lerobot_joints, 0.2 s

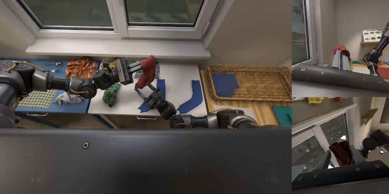R joints 28 21 -99 88 54 13 37, 456 28 972, 64 72 28, -75 66 0, 60. L joints 64 36 -117 108 46 21 -133, 459 8 1146, 17 -93 34, -93 -26 -25, 4. Torso joints 864. Base. Head 0 64. Camera 112 0 1538, 43 0 -90, 0 -100 0
{"right_j1.pos": 28.5, "right_j2.pos": 21.4, "right_j3.pos": -98.9, "right_j4.pos": 88.2, "right_j5.pos": 54.5, "right_j6.pos": 13.2, "right_j7.pos": 37.4, "right_grip.pos": 55, "left_j1.pos": 63.8, "left_j2.pos": 35.7, "left_j3.pos": -116.5, "left_j4.pos": 107.9, "left_j5.pos": 46.3, "left_j6.pos": 21.0, "left_j7.pos": -133.3, "left_grip.pos": 3, "t1.pos": 864.1, "forward.pos": 0.0, "left.pos": 0.0, "turn_left.pos": 0.0, "pan.pos": 0.1, "tilt.pos": 64.2}

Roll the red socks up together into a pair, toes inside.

{"right_j1.pos": 28.1, "right_j2.pos": 21.0, "right_j3.pos": -98.9, "right_j4.pos": 88.1, "right_j5.pos": 54.6, "right_j6.pos": 13.2, "right_j7.pos": 36.9, "right_grip.pos": 79, "left_j1.pos": 63.9, "left_j2.pos": 35.7, "left_j3.pos": -116.5, "left_j4.pos": 107.9, "left_j5.pos": 46.3, "left_j6.pos": 21.1, "left_j7.pos": -133.3, "left_grip.pos": 4, "t1.pos": 864.1, "forward.pos": 0.0, "left.pos": 0.0, "turn_left.pos": 0.0, "pan.pos": 0.0, "tilt.pos": 64.2}
